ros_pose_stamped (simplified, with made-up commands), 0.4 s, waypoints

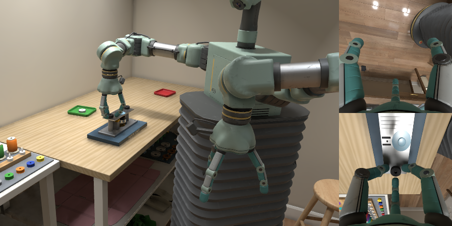R 466 -204 107, 0 0 -100, -35 94 0, 33, tips 0 -24 146, 21 12 146, -21 12 146. L 280 428 175, 0 0 -100, 0 -100 0, 142, tips 0 82 147, 71 -41 147, -71 -41 147. Base. Camera 599 954 555, -29 -89 -35, -96 29 6
right_pose: {position: {x: 0.4663, y: -0.2041, z: 0.1071}, orientation: {x: 0.178, y: -0.984, z: -0.001, w: 0.000}}
right_gripper: {position: 0.0327}
right_thumb: {thumb_x: 0.0000, thumb_y: -0.0242, thumb_z: 0.1463}
right_index: {index_x: 0.0210, index_y: 0.0122, index_z: 0.1465}
right_middle: {middle_x: -0.0214, middle_y: 0.0121, middle_z: 0.1464}
left_pose: {position: {x: 0.2802, y: 0.4283, z: 0.1754}, orientation: {x: 1.000, y: 0.000, z: -0.001, w: 0.001}}
left_gripper: {position: 0.1421}
left_thumb: {thumb_x: 0.0000, thumb_y: 0.0820, thumb_z: 0.1466}
left_index: {index_x: 0.0711, index_y: -0.0411, index_z: 0.1465}
left_middle: {middle_x: -0.0711, middle_y: -0.0410, middle_z: 0.1465}
base: {forward: 0.0000, left: 0.0000, turn_left: 0.000}

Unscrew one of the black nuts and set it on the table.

right_pose: {position: {x: 0.4663, y: -0.2041, z: 0.1067}, orientation: {x: -0.317, y: -0.948, z: 0.000, w: 0.000}}
right_gripper: {position: 0.0305}
right_thumb: {thumb_x: 0.0000, thumb_y: -0.0202, thumb_z: 0.1463}
right_index: {index_x: 0.0176, index_y: 0.0103, index_z: 0.1465}
right_middle: {middle_x: -0.0180, middle_y: 0.0102, middle_z: 0.1464}
left_pose: {position: {x: 0.2803, y: 0.4282, z: 0.1754}, orientation: {x: 1.000, y: 0.000, z: -0.001, w: 0.001}}
base: {forward: 0.0001, left: -0.0001, turn_left: 0.000}
